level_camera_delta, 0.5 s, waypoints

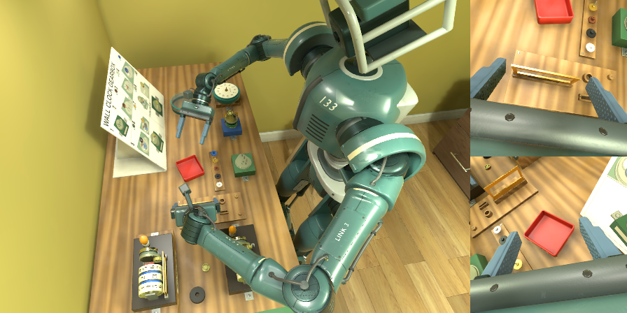R -140 795 702, -26 58 -78, -95 1 32, 80. L -103 827 456, -11 70 70, 99 0 17, 110. Base. Camera 912, 2 79 62, 100 -2 0

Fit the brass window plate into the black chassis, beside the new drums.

R500500500501498500500 L498522505500500500500 B500500500
